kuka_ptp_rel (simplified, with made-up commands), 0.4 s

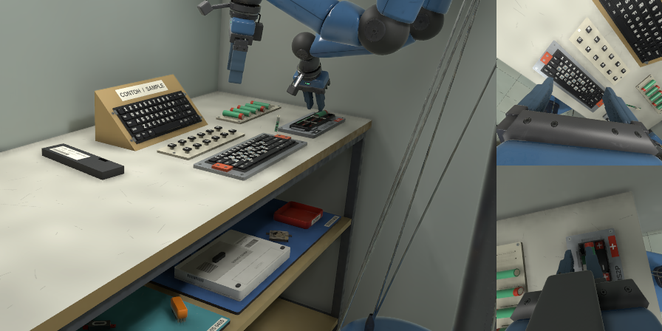R joints 2 4 74 -33 -84 101, 429 -349 46, -7 -54 -84, -99 13 0, 26. L joints -11 9 103 1 -106 -143, 500 133 206, 12 -4 -99, 43 -90 9, 94. Torso joints 846. Base. Camera -15 1369 443, 33 -88 -32, -93 -37 7

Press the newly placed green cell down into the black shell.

R: PTP_REL {A1 -0.32, A2 -0.81, A3 1.61, A4 -0.34, A5 -0.18, A6 -0.86}
R: GRIP(26.0)
L: PTP_REL {A1 0.09, A2 -0.22, A3 0.49, A4 0.04, A5 -0.18, A6 -0.07}
